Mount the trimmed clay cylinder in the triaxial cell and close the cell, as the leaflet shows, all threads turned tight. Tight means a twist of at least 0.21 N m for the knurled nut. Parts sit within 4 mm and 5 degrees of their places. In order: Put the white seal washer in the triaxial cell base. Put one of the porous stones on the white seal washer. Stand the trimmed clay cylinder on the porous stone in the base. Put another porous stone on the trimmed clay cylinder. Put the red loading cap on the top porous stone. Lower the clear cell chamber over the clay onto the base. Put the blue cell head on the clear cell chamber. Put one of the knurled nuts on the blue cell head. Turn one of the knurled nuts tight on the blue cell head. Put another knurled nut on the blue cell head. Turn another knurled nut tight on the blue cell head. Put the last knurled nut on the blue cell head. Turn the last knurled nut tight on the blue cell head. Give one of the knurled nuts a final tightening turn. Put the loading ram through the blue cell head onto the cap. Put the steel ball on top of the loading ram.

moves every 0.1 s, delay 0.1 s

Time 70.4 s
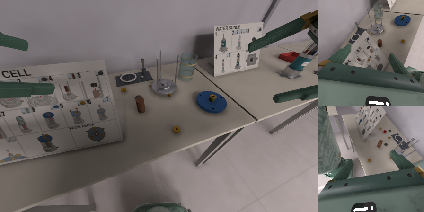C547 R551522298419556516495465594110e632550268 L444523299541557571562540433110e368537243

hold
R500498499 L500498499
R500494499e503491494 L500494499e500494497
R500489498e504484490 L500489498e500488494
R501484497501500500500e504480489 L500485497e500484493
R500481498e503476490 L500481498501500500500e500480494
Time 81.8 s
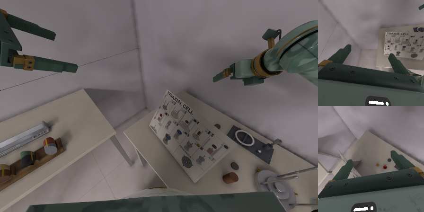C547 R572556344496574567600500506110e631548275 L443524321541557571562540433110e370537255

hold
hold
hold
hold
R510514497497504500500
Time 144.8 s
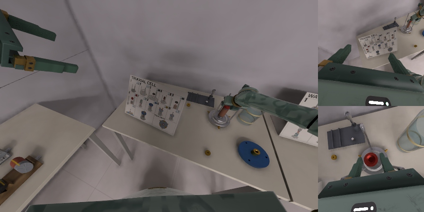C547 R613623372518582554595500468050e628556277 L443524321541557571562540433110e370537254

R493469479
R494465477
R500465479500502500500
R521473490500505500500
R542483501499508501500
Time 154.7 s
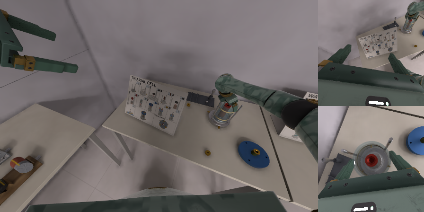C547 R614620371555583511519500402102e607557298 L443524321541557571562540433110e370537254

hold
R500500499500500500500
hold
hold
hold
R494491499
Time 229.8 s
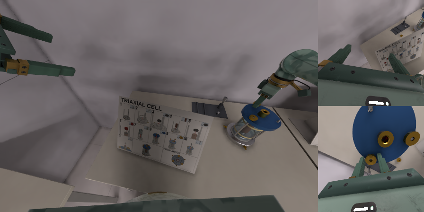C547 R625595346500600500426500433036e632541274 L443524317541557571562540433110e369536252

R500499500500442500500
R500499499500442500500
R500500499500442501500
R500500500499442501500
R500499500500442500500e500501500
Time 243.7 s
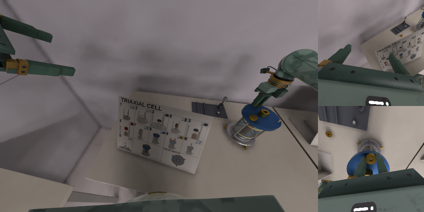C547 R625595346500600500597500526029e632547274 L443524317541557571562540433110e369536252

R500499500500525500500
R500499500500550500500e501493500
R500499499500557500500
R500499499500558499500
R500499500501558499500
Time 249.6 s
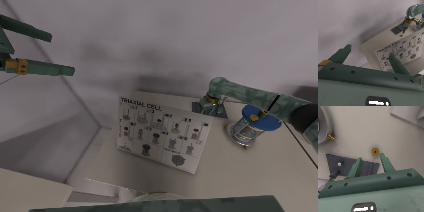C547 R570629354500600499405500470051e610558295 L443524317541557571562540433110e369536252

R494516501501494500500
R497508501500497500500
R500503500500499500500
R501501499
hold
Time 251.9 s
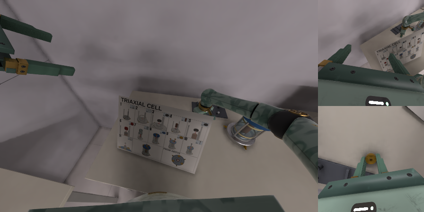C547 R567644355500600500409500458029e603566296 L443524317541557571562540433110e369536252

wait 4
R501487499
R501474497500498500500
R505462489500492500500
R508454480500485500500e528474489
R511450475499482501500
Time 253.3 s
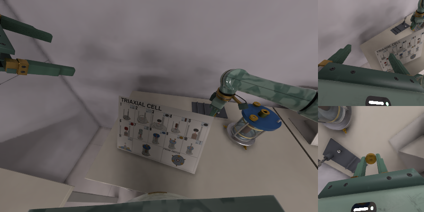C547 R574606339500600501434501425029e624547285 L443524317541557571562540432110e369536252

R523457470498471500500
R532466468498465500500
R541479469499460500500
R548490471499455500500
R549497476499452500500
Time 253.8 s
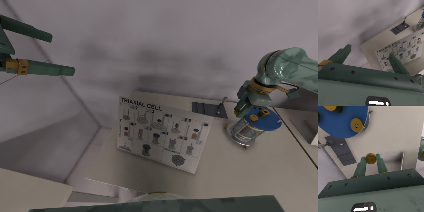C547 R587586325500600501479501402029e636539267 L443524317541557571562539432110e369536252

R548499482499451500500
R545499490499451500500
R541499497500451500500
R539500500500451500500
R539499501501451500500
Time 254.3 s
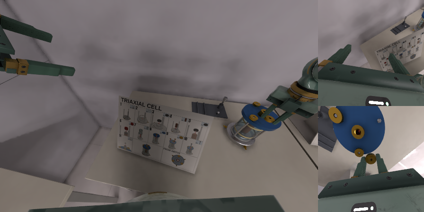C547 R615585316499600500572500431029e642536248 L443524317541557571562540433110e369536252

R538499501501452500500
R535500501500455500500
R527502501500465499500
R518504501500477499500
R508505500500488500500
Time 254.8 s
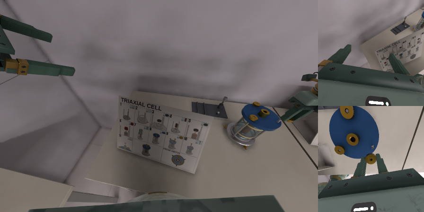C547 R633585317499600500600501503029e642535245 L443524317541557571562540433110e369536252

R502505500
hold
hold
hold
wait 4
R498504506
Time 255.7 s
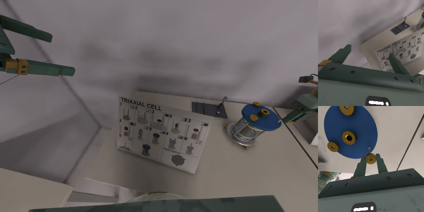C547 R637587317500600500598500518029e642535245 L443524317541557571562540433110e369536252

R496509512
R497510510
R499509504
R500507500
R500506500
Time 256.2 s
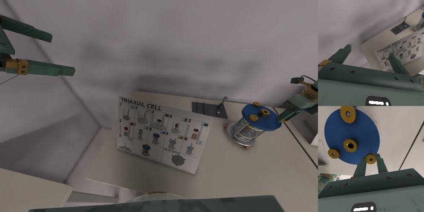C547 R636592321500600499598500518029e641537248 L443524317541557571562540433110e369536252

R500506499
R500505499
hold
hold
hold
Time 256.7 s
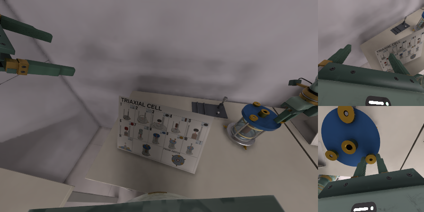C547 R636594321500600500598500518029e642537249 L443524317541557571562540433110e369536252

R500503499500525499500
R500503499500549499500
R500503499500557500500
R500503499500558500500
R500503499500558499500
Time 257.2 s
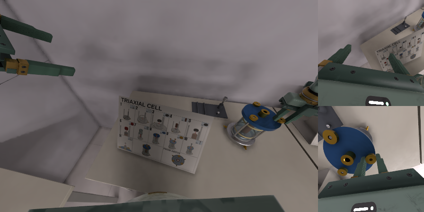C547 R636594321500600500587501451029e642537249 L443524317541557571562540433110e369536252

R500503499500558499500
R500503499500558500500
R500503498500558500500
R500503498500558500500
R500502498499558500500
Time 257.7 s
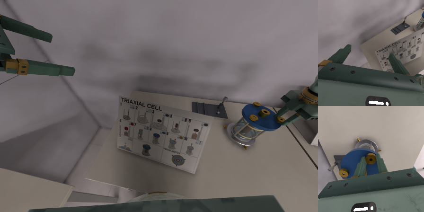C547 R636594321500600501506501400029e642537248 L443524317541557571562540433110e369536252

R500502498499558500500
R500502498500558500500
R500502498500558500500
R500502498500558500500
R500502497500558500500
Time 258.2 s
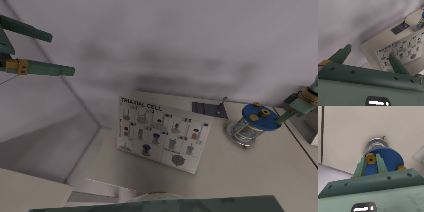C547 R636594322500600501408500460029e642537248 L443524317541557571562540433110e369536252

R500502497500558500500
R500502497499558500500
R499502497499558500500
R499502497500558500500
R499502497500558500500
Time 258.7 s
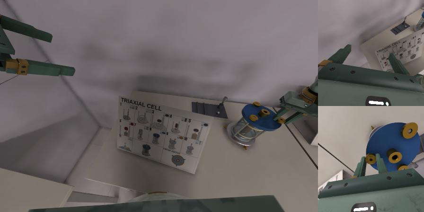C547 R636594322500600501417499555029e641537248 L443524317541557571562540433110e369536252

R499502497499558500500
R499502498499558500500
R499502498500558500500
R499502498500556500500
R499502498499541500500
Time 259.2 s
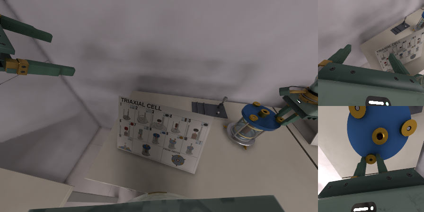C547 R636594322500600501512499599029e641537248 L443524317541557571562540433110e369536252

R499502498499523500510
R499502498500510500507
R499502498500503500500
hold
R500499500500496500500
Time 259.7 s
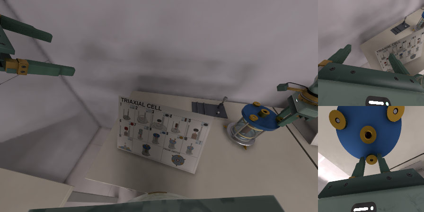C547 R636595321500600500552500585036e642537248 L443524317541557571562540433110e369536252

R500499500500476500500
R500500500499453500500
R500500500499443501500
R500499500500442501500
R500499500500442500500
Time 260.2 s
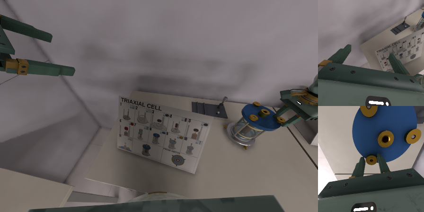C547 R636595321500600500484500599036e641537249 L443524317541557571562540433110e369536252

R500500499500442500500
R500500499499442501500
R500499500499442500500
R500500500500442500500
R500500499500442501500
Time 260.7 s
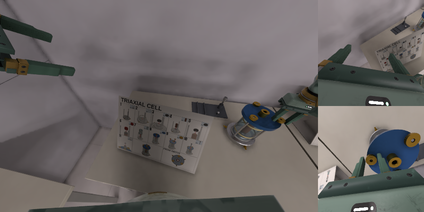C547 R636595321500600500404500528036e641537249 L443524317541557571562540433110e369536252

R500500499500442501500
R500499500500442500500
R500499500500442500500
R500500500499442500500
R500500500500442500500
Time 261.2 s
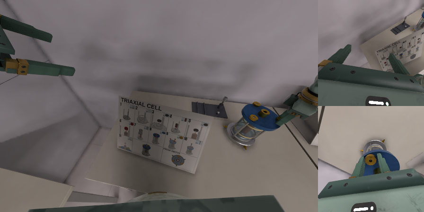C547 R636595321500600500433500426036e642537248 L443524317541557571562540433110e369536252

R500500500500442500500
R500500499500442500500
R500500499500442501500
R500499500500442501500
R500499500500442500500
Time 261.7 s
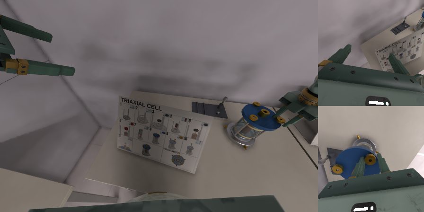C547 R636595321499600500538500407036e641537248 L443524317541557571562540433110e369536252

R500500500500442500500
R500500499500442500500
R500500499500442500500
R500499500500445500500
R500499500500459501500
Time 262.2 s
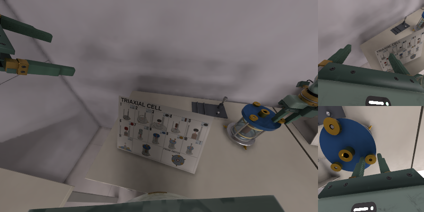C547 R636595321500600500598500483036e641537248 L443524317541557571562540433110e369536252

R500500500499475501464
R500500500500488500500
hold
hold
hold
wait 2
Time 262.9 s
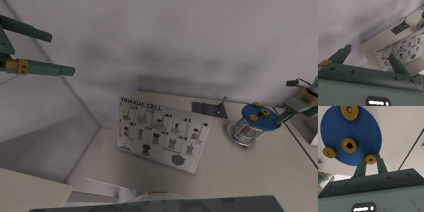C547 R636595321500600500596500526028e641537248 L443524317541557571562540433110e369536252

hold
R499499500
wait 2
R499499500500525500500
R499499500500550499500
R499499500500557499500
R500499500500558499500
R500499500500558499500
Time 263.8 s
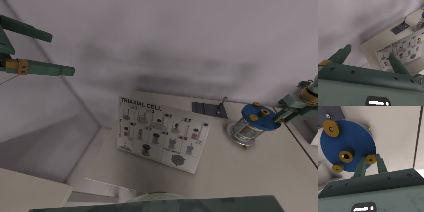C547 R635595321499600500595501467028e641538249 L443524317541557571562540433110e369536252

R500499500500558499500
R500499500500558499500
R500499500500558499500
R501499499500558499500
R501499499500558499500
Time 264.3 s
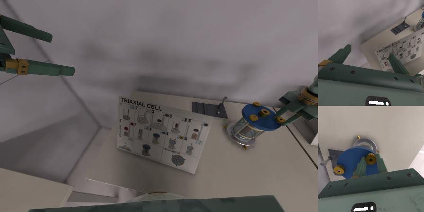C547 R635595321499600500512500401028e641538249 L443524317541557571562540433110e369536252

R501499499500558499500
R500499499500558499500
R500498498500559499500
R500498498500559499500
R500498498500558499500
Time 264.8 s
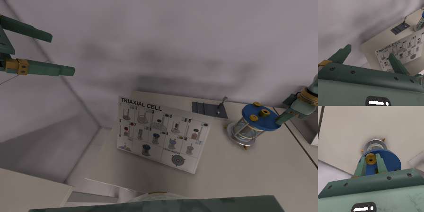C547 R635595321500600500415500447028e641538249 L443524317541557571562540433110e369536252

R500498498500558499500
R499498497500558499500
R499498497500558499500
R499498497500558499500
R499498498500558499500
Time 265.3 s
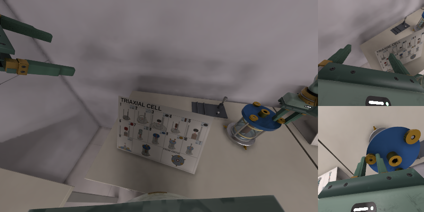C547 R635595321500600500415499553028e641538248 L443524317541557571562540433110e369536252

R498498498500558500500
R498498498500558500500
R498498498500558500500
R498498498500555500500
R498498499500541500500
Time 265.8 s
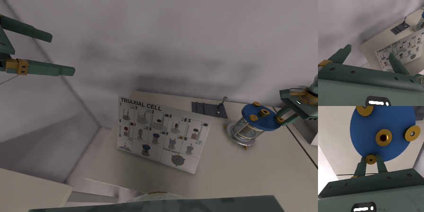C547 R636595321500600500511500599028e641538248 L443524317541557571562540433110e369536252

R498498499500525500510
R498498499500512500508
hold
hold
R500500500500496500500
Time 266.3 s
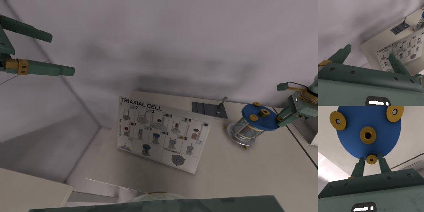C547 R635595321500600500552500585038e642538249 L443524317541557571562540433110e369536252

R500500500500475500500
R500500500500453500500
R500500500500444501500
R500500499500442501500
R500499499500441500500
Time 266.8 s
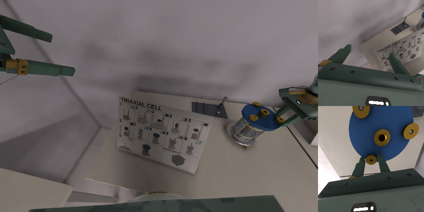C547 R635595321500600500507500600036e641538249 L443524317541557571562540433110e369536252

R500499500499442500500
R500499500499442500500
R500500500500442501500
R500500499500442501500
R500500499500442500500
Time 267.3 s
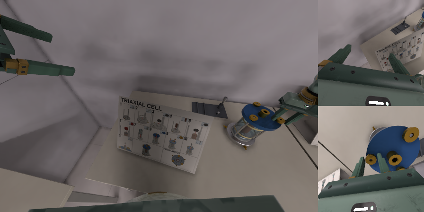C547 R636595321500600500408500539036e641538249 L443524317541557571562540433110e369536252

R500499500500442500500
R500499500499442500500
R500500499499442500500
R500500500500442501500
R500500500500442501500
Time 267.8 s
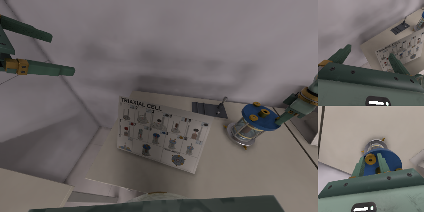C547 R635595321500600500425500434036e641538249 L443524317541557571562540433110e369536252

R500500499500442500500
R500499499500442500500
R500499500500442500500
R500500500500442501500
R500500500500442501500
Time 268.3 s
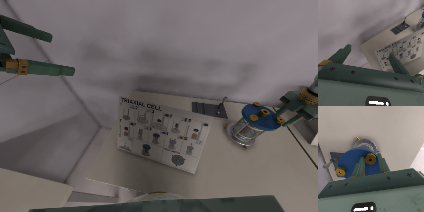C547 R636595321500600500527500404036e641538249 L443524317541557571562540433110e369536252

R500500500500442500500
R500499500500442500500
R499499500500442501500
R500500499500445501500
R500500499500459500500
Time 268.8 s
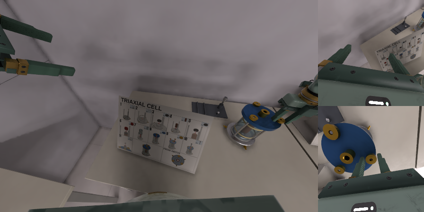C547 R636595321500600500596500472036e641538249 L443524317541557571562540433110e369536252

R500499500500475500464
R500499500500488500500
hold
hold
hold
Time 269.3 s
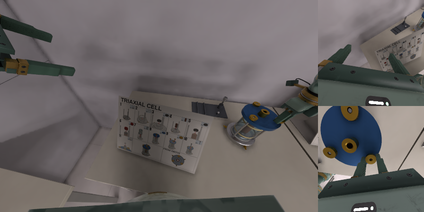C547 R636595321500600500596500526029e641538249 L443524317541557571562540433110e369536252

hold
R499500500500525500500
R499500500500550500500
R499500500501558500500
R500500500500558499500
R500500500500558499500
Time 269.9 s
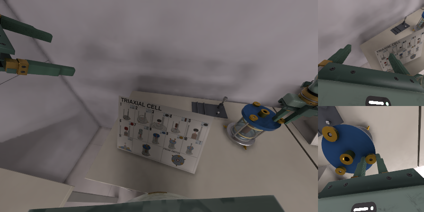C547 R635595321499600500594501467029e641538249 L443524317541557571562540433110e369536252

R500500500500558499500
R500500499500558499500
R500499499500558499500
R500499499500558499500
R500499499500558499500
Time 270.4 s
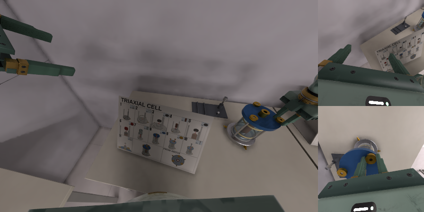C547 R635595321500600500500500400029e641538248 L443524317541557571562540433110e369536252

R500499499500558499500
R500499499500558500500
R500499498500558500500
R500499498500558499500
R500499498500558499500
